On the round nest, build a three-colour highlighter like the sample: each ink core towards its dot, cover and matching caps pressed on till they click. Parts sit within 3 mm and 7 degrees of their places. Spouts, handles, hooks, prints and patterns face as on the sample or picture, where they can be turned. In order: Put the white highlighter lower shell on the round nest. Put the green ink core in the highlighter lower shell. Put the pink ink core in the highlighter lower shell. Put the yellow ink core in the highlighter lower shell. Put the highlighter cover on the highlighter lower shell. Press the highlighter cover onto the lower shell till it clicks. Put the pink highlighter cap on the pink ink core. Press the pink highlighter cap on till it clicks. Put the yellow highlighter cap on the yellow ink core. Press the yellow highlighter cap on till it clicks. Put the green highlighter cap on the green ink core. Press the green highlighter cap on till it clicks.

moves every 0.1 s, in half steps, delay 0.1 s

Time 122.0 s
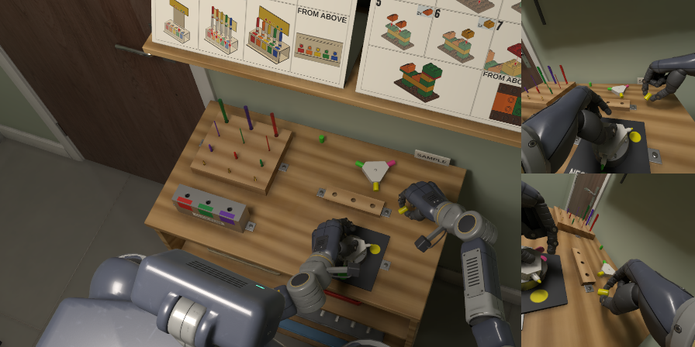C559 R535849424469592522458466584002t515534624i516558625m506544567r490541560l479541554e563803316 L503847407552578533513531406010t515470623i516435625m506456574r490460566l479461559e407836341

R476508456488504535500
R474508457486504536500 Lt487525501
R473510458486506536500
R469512459488506535500
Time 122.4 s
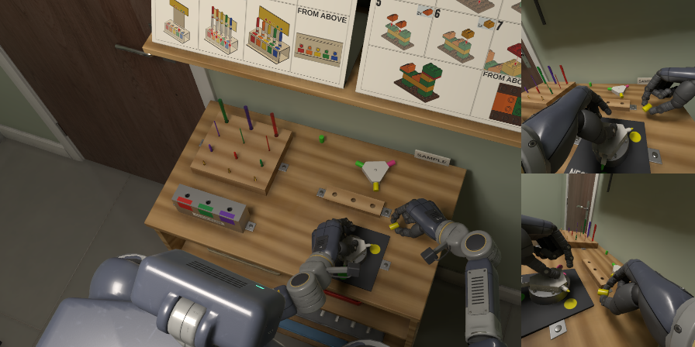C559 R529850414446582516471464589002t515534624i516558625m506544566r490541560l479541554e560809309 L503846407552578533513531406010t515470624i516435625m506456574r490460566l479461559e407836341

R470510466489506532500e478524473
R473508473490504529500e483518479
R480508481493502521500 Lt488525500
R486506489495502512500
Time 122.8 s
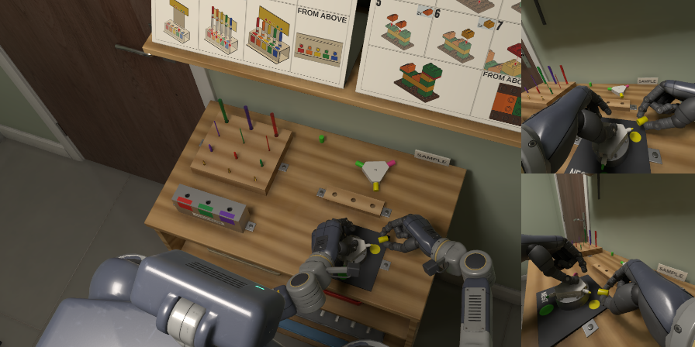C559 R522852407428569513483465592002t515534624i516558625m506544567r490541560l479541554e555814302 L503846407552578534513531406009t516470624i516435625m506456574r490460566l479461559e407836341

R493502495498500505500
Lt488525501
R498500501500500500500
hold
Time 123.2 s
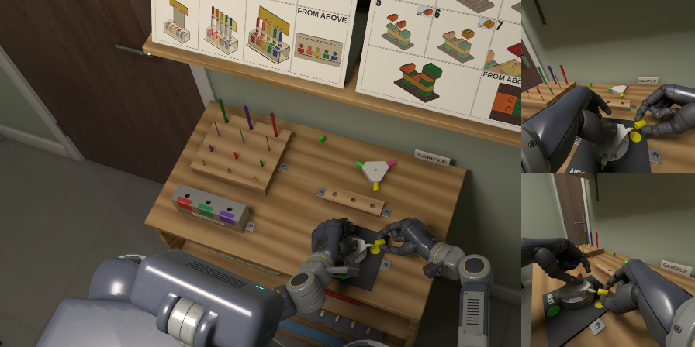C559 R521852405426566512485466593002t515534624i516558625m506544567r490541560l479541554e554816301 L503847407552579533513531406010t516470623i516435625m506456574r490460566l479461559e407836341

hold
R495502498500502500500 Lt488524501
R489502496
R485502496500502500500
